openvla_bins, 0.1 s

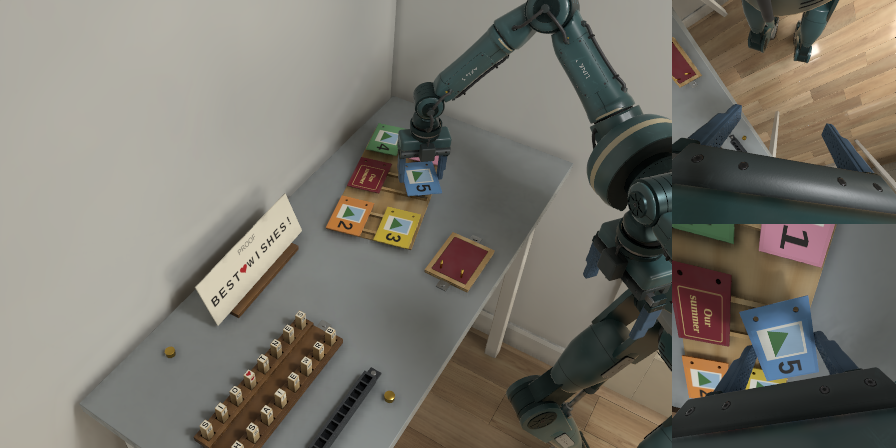R 196 -114 1627, 1 69 72, 99 -8 7, 79. L 415 113 1049, 0 69 72, 32 68 -66, 110. Base. Camera 1155, 0 -69 -72

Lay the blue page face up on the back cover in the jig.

133 135 120 128 100 99 174 128 128 128 128 128 128 255 128 128 128
